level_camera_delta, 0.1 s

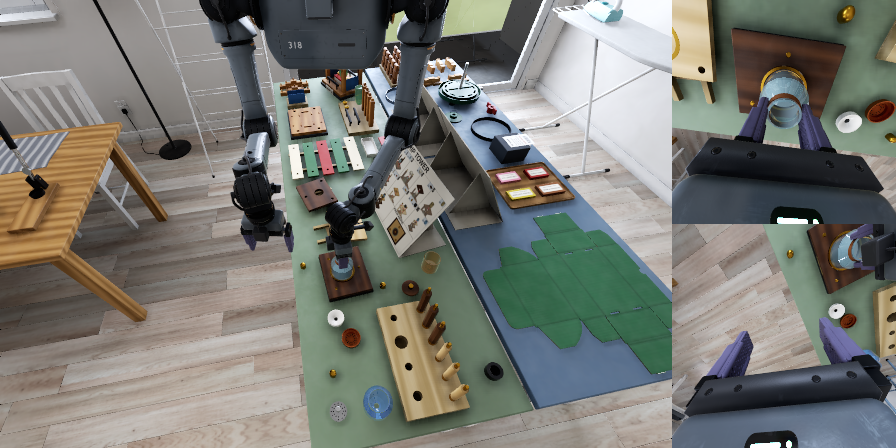R -198 686 481, 0 100 0, 100 0 -8, 94. L -11 863 546, -1 100 0, 18 0 -98, 43. Base. Camera 974, -3 78 62, 100 3 0

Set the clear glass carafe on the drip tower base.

R500500500 L500503500500500500490 B500500500
